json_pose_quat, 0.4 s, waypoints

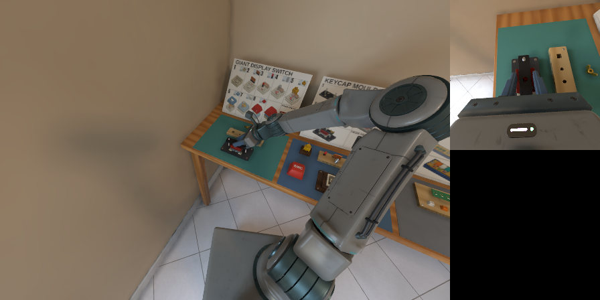R 544 170 63, 23 64 -73, 94 -35 -1, 33. Base. Camera 0 160 634, 64 8 -76, 13 -99 0
{"arm": {"position": [0.544, 0.170, 0.063], "rotation": [0.211, -0.766, -0.529, -0.299], "gripper": 0.033}, "base": [0.000, 0.000, 0.000]}

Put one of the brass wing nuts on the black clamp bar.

{"arm": {"position": [0.544, 0.169, 0.081], "gripper": 0.040}}
